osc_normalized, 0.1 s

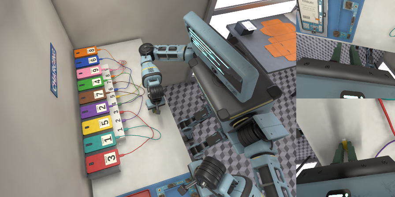R 377 -123 862, 0 1 -100, 100 7 0, 11. L 370 343 1092, 1 2 -100, -2 -100 -2, 23. Base. Camera 569 370 1857, -15 -51 -85, -96 29 0

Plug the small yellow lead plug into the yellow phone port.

[0.000, -0.002, 0.075, 0.000, 0.000, 0.000, 1.00, 0.000, 0.000, 0.000, 0.000, 0.000, 0.000, 0.58, 0.000, 0.000, 0.000]
